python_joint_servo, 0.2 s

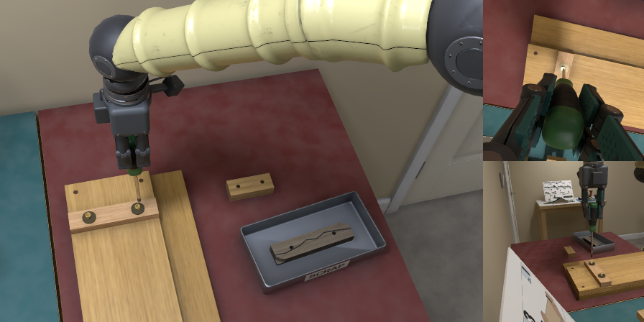R joints 140 -10 16 86 -4 -52 140, 806 13 246, 1 0 -100, -87 49 -1, 27. Torso joints 662. Base. Camera 274 316 1099, 39 -41 -82, -64 -77 8
arm.servo_j([2.443, -0.169, 0.274, 1.508, -0.070, -0.915, 2.438])
arm.gripper.move(0.027)
torso.move(0.662)
base.move(0.000, 0.000, 0.000)

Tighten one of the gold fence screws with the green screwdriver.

arm.servo_j([2.416, -0.083, 0.372, 1.511, -0.234, -0.925, 2.090])
arm.gripper.move(0.018)
